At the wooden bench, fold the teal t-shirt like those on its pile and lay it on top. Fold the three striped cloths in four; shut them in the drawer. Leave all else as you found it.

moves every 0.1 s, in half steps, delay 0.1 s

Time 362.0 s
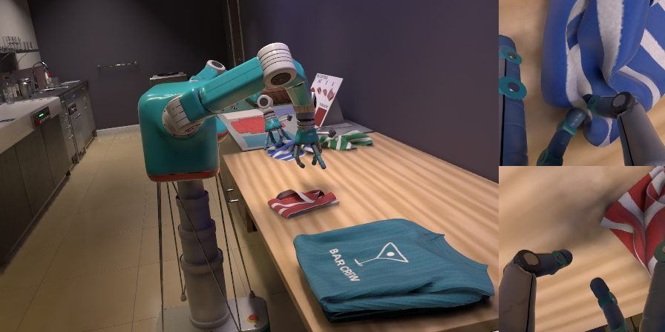C516 R540616624500600500410500457030t500478623i595500610m500521623r405500610e516527565 L523635767522593469554463424000t500508621i581500620m500497618r416500618e452545799

R498446499e499478484 L497446501e489470503
R498448499e499474486 L500448500e492466503
R498454499e500474491 L498454499e495466502
R498458499e501474494 L498458499e497468501
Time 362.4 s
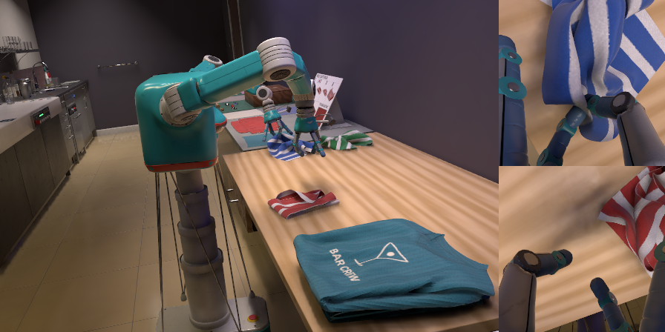C516 R540605624500600500410500457030t500478623i595500610m500521623r405500610e516522562 L522625767522593469554463424000t500508621i581500620m500497618r416500618e450538800

R500456500e501472494 L497456501e495468502
R498454499e501472494 L499454502e495466502
R497456501e501472494 L500454500e497466501
R497456501e501474494 L498454499e497466501
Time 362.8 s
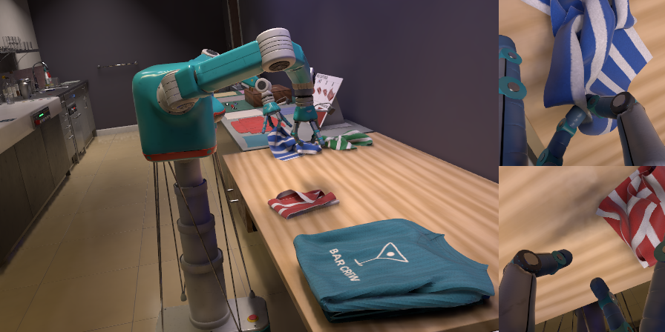C516 R540596624500600500410500457030t500478623i595500610m500521623r405500610e516516560 L522615767522593469554463424000t500508621i581500620m500497618r416500618e449531800

R500456500e501478494 L498456499e496468503
R500458500e502480492 L498460499e497472501
R498468499e504486493 L500468500e499478502
R498484499e504502493 L499482502e498492499
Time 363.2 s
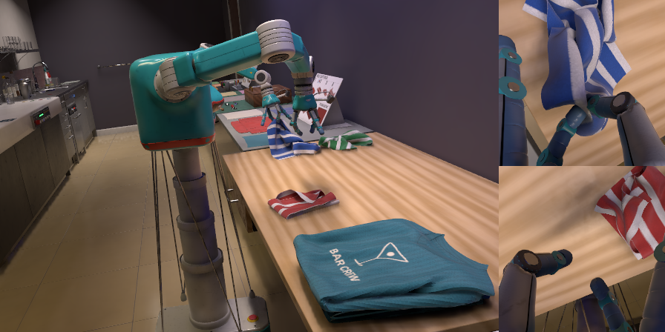C516 R540588624500600500410500457030t500478623i595500610m500521623r405500610e516511559 L522607767522593469554463424000t500508621i581500620m500497618r416500618e448524801

Re502510496 Le497502501
R497498501
hold
hold
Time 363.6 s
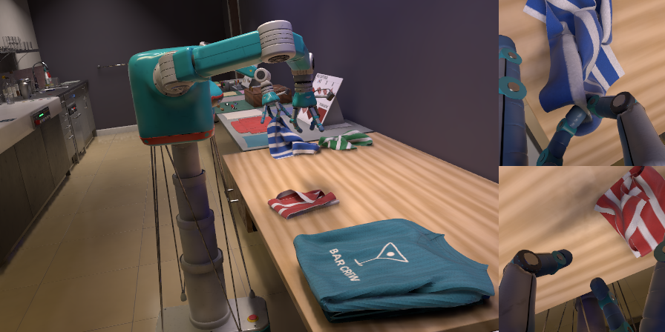C516 R540586624500600500410500457030t500478623i595500610m500521623r405500610e517512558 L522605767522593469554463425000t500508621i581500620m500497618r416500618e448523801

hold
R499496497504502500500m500501500 L498482495502500501500
R501498494511502501500t500499500 L501464489504500502500
R502500492516504504500 L502448483504498502500
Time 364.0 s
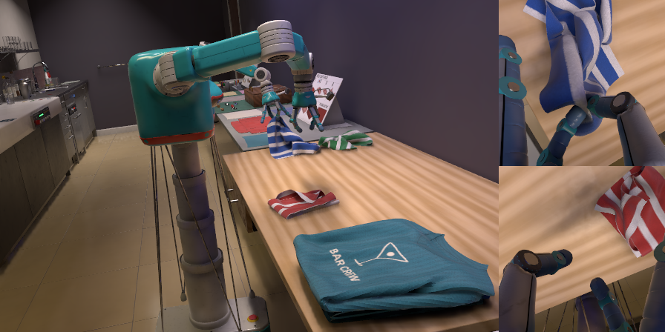C516 R540585624500600501409500458030t500478623i595500610m500522623r405500610e516512557 L522604767521593470554463424000t500508621i581500620m500497618r416500618e448522801

R505500491520504504500t500498500m500502500 L502440479503496504500
R505500491522504505500 L504434475503498504500
R503502490522504505500t500498500m500502500 L506430472503498504500
R505502491524506506500t500499500 L505430469503496504500
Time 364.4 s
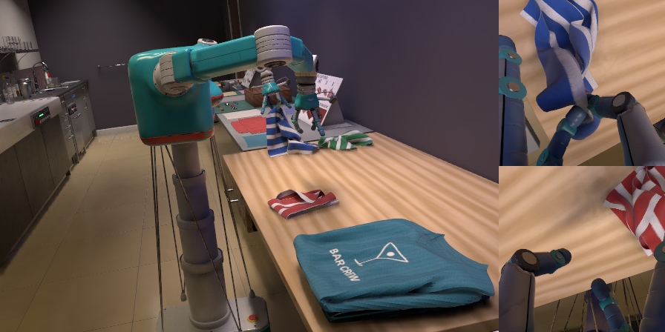C516 R541586623497599513409503460032t500477623i595500610m500523623r405500610e514515550 L523593763520594472556466425000t500508621i581500620m500497618r416500618e448518800

R505502491524506506500t500499500m500501500 L506432467504496505500
R504502493525506504500t500499500m500501500 L507432465504498505500
R503504495525506504500t500498500m500502500 L508434463503498504500
R503504495527506505500 L506434463503496504500
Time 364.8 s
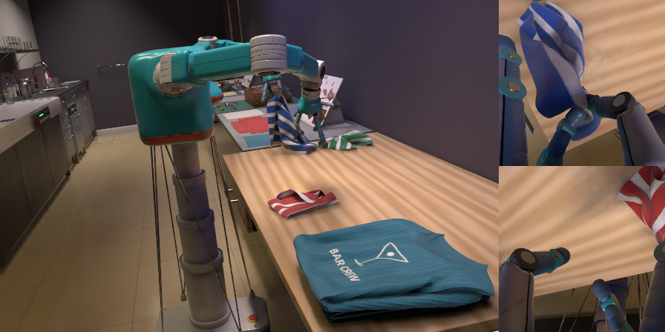C516 R542587621493594533407506465036t500475623i595500610m500524623r405500610e510520542 L525577755518595475559470425000t500508621i581500620m500497618r416500618e451516799

R503504495526504507500m500502500 L507436461504496505500
R503504495526504507500t500499500 L509438457505498503500
R502504496527506505500 L510442455505496503500
R502506496524506506500 L511442454503496504500
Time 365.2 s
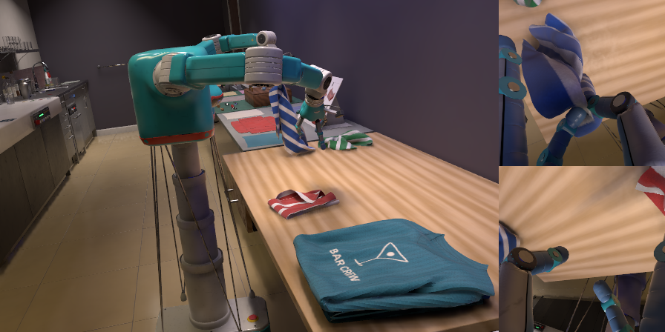C516 R543588621490585551405507469039t500474623i595500610m500526623r405500610e506526536 L527564746516596478562473426000t500508621i581500620m500497618r416500618e458515797

R503506499521504507500 L510444451503498504500
R502504501521504507500 L511446449504498502500
R502504501521504507500 L512448447504496502500e552482471
R503506499521504507500 L511450445504496502500
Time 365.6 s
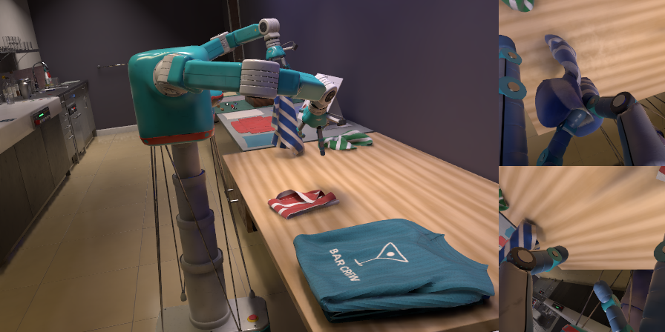C516 R544590621488574566404507474040t500473623i595500610m500527623r405500610e503533533 L530552736514597481564477427000t500508621i581500620m500497618r416500618e469513793

R501506503521504507500t500499500m500501500 L511452445504498502500
R501506503520504506500 L512454443504498502500
R501506503520504506500 L512454443504498502500
R499506502519504508500 L513456441504498502500
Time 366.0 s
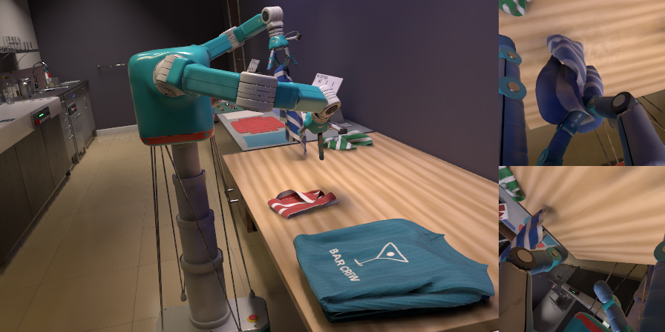C516 R544591622486563577403506478041t500473623i595500610m500527624r405500610e500540531 L533542723512598484566480428000t500508621i581500620m500497618r416500618e481509785

R499506502519504508500 L514458439504498502500
R500506504520504506500 L515460438504496502500
R500506504520504506500 L513462437
R499506506520504506500 L514466435502498501500
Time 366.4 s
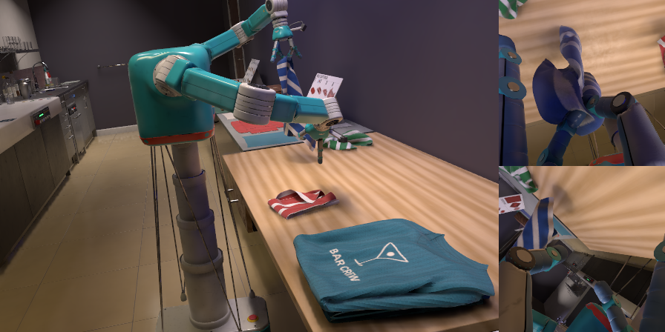C516 R545593623485550585402504481042t500472623i595500610m500528624r405500610e498548531 L537533710511599487568483429000t500508621i581500620m500497618r416500618e492505774

R499506506518504505500t500499500m500501500 L514468435504498502500
R499506506515504506500 L513470441504498502500
R500504504515504506500 L510474447502498501500
R499502506512502504500 L508480459e512478461
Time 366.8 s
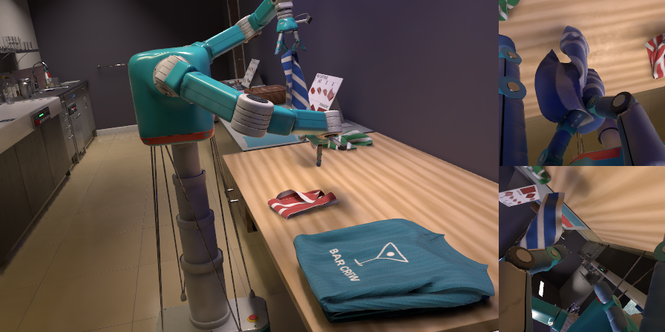C516 R545594624486537592401501484043t500472623i595500610m500528624r405500610e496555532 L540527696509599489570486430000t500508621i581500620m500497618r416500618e500500760

R498502504508502502500 L503486472500498500500e505478473
L500492487e499486488
Le499496497
hold
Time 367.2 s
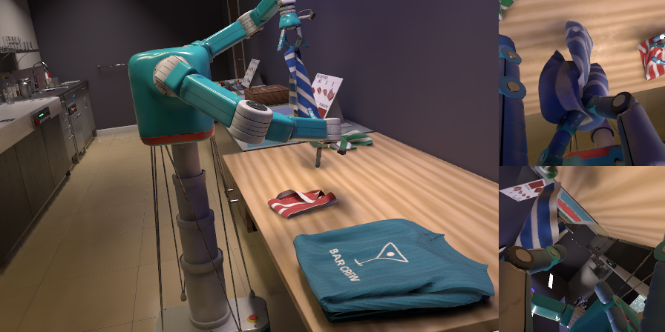C516 R545595625487531594401500486044t500471623i595500610m500529624r405500610e495558533 L542524690509599490571487431000t500508621i581500620m500497618r416500618e502496754

hold
hold
hold
hold
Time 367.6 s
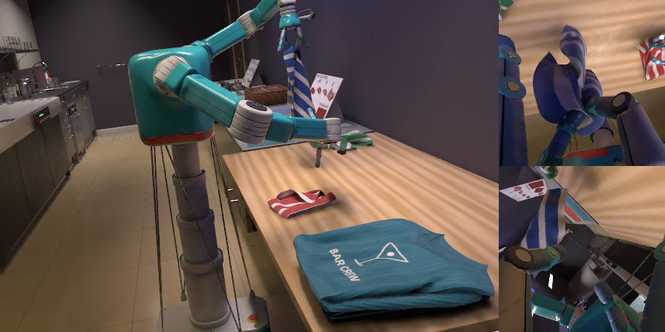C516 R545595625487531594401500486044t500471623i595500610m500529624r405500610e495558533 L542524690509599490571486431000t500508621i581500620m500497618r416500618e502496754

hold
hold
hold
hold
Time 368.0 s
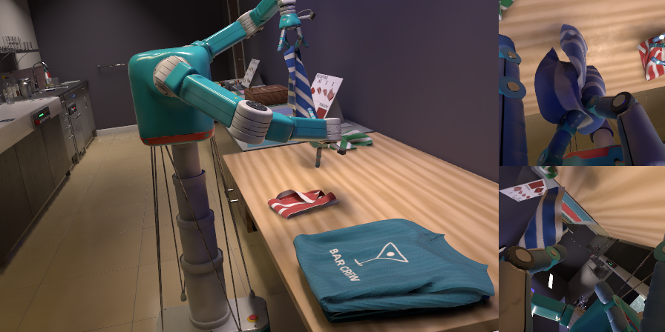C516 R545595625487531594401500486044t500471623i595500610m500529624r405500610e495558533 L542524690509599489571486431000t500508621i581500620m500497618r416500618e502496754

hold
hold
hold
hold
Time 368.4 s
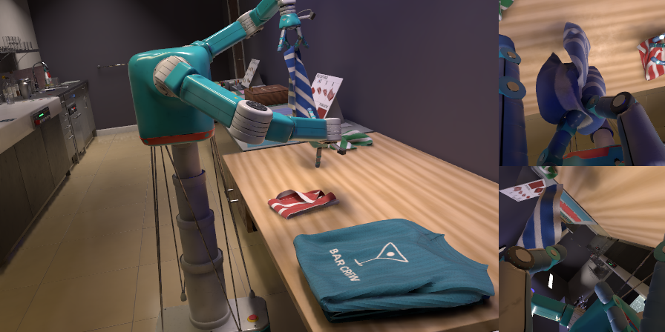C516 R545595625487531594401500486044t500471623i595500610m500529624r405500610e495558533 L542524690509599489571486431000t500508621i581500620m500497618r416500618e502496754

hold
hold
hold
hold
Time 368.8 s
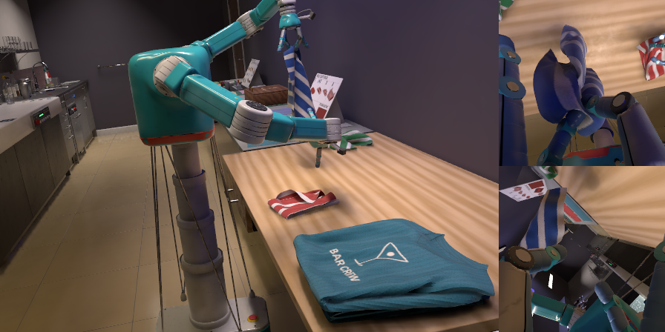C516 R545595625487531594401500486044t500471623i595500610m500529624r405500610e495558533 L542524690509599489571486431000t500508621i581500620m500497618r416500618e502496754

hold
hold
hold
hold
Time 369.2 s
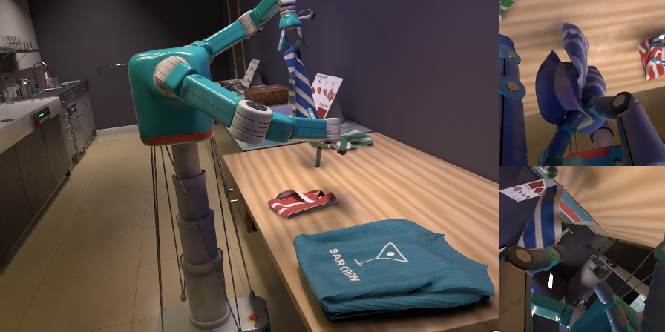C516 R545595625487531594401500486044t500471623i595500610m500529624r405500610e495558533 L542524690509599489571486431000t500508621i581500620m500497618r416500618e502496754

hold
hold
hold
hold
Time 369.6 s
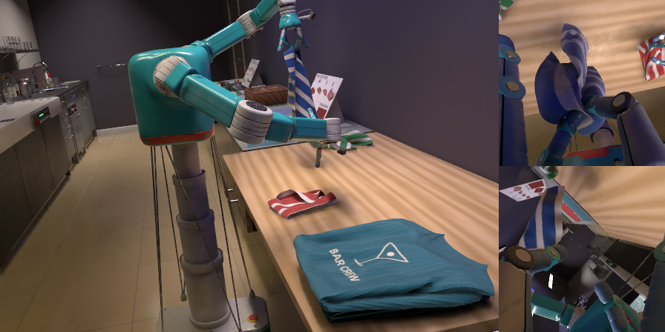C516 R545595625487531594401500486044t500471623i595500610m500529624r405500610e495558533 L542524690509599489571486431000t500508621i581500620m500497618r416500618e502496754

hold
hold
hold
hold
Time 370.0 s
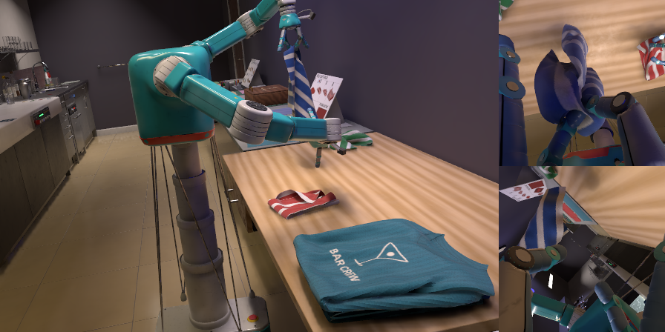C516 R545595625487531594401500486044t500471623i595500610m500529624r405500610e495558533 L542524690509599489571486431000t500508621i582500620m500497618r416500618e502496754

hold
hold
hold
hold
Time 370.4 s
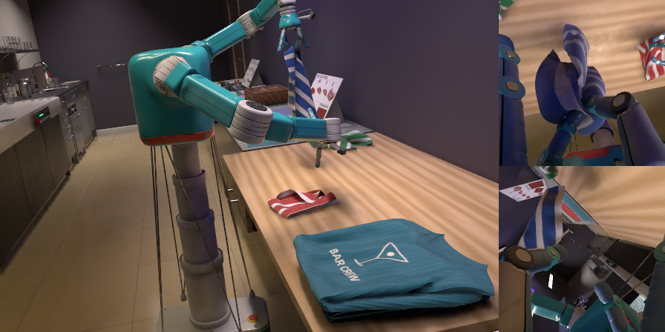C516 R545595625487531594401500486044t500471623i595500610m500529624r405500610e495558533 L542524690509599489571486431000t500508621i582500620m500497618r416500618e502496754

hold
hold
hold
hold
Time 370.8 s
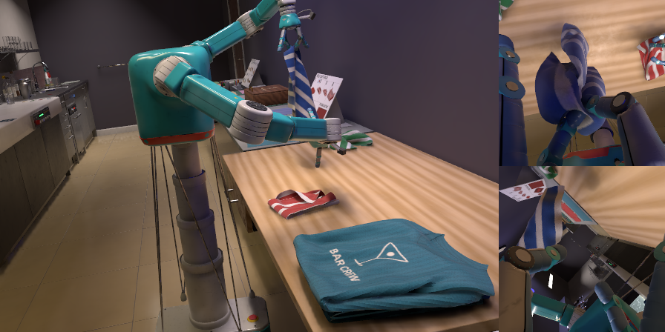C516 R545595625487531594401500486044t500471623i595500610m500529624r405500610e495558533 L542524690509599489571486431000t500508621i582500620m500497618r416500618e502496754

hold
hold
hold
hold
hold
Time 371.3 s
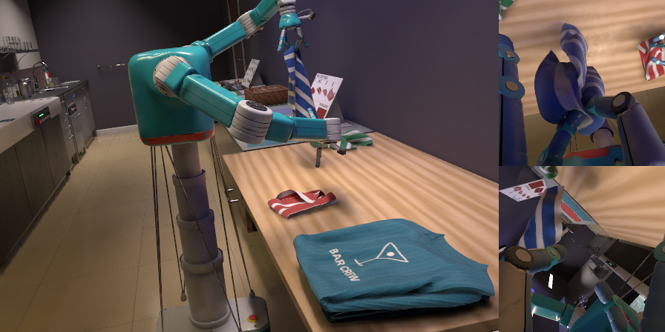C516 R545595625487531594401500486044t500471623i595500610m500529624r405500610e495558533 L542524690509599489571486431000t500508621i582500619m500497618r416500618e502496754

hold
hold
hold
hold
R491498513500506500500
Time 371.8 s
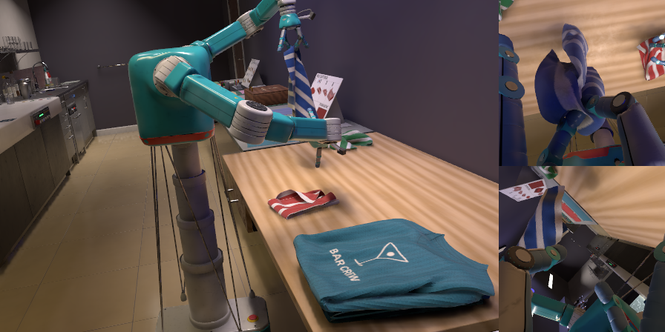C516 R545595625487531594401500486044t500471623i595500610m500529624r405500610e495558533 L542524690509599489571486431000t500508621i582500619m500497618r416500618e502496754

R483498527502514501500 L497494501
R478502542503524499500 L497492501
R476502550501530498500
R476502555503532499500 L496492498
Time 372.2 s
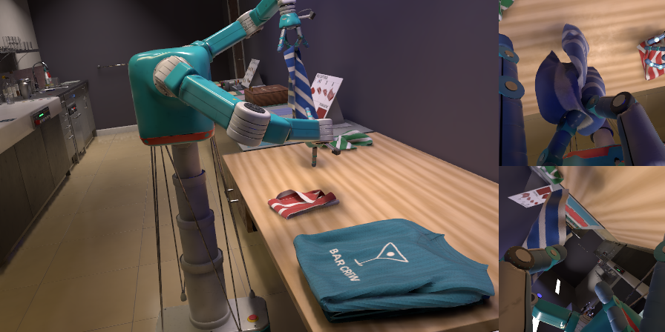C516 R543596630496530595400500496044t500471623i595500610m500529624r405500610e493560531 L542524690509599489571486431000t500508621i582500619m500497618r416500618e501496754

R477504556503534499500t500499500m500501500 L498492499
R479504557503536499500 L498492499
R483502554504536497500 L497492501
R485504553505534498500 L497492501
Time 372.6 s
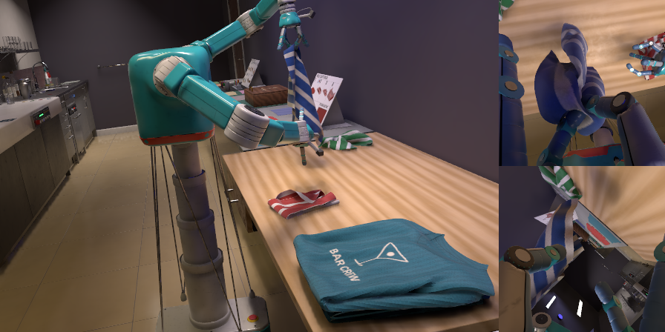C516 R539597641517529594402500518044t500471623i595500610m500529624r405500610e493560532 L542523690509599489571486431000t500508621i582500619m500497618r416500618e501495753

R487504550504534500500 L499492502
R489506546503536499500 L498492499
R490508545501536498500 L498492499e496490498
R495508545501536498500 Le493484501
